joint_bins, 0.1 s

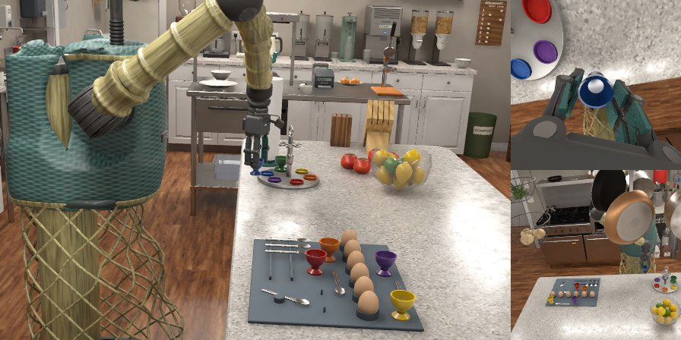R joints 131 10 58 125 -63 -52 113, 480 103 119, -1 0 -100, -32 -95 0, 48. Torso joints 686. Base. Camera 750 -1898 665, -13 95 -28, 99 15 4

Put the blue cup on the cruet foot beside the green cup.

127 120 132 122 131 127 131 91 128 128 128 128
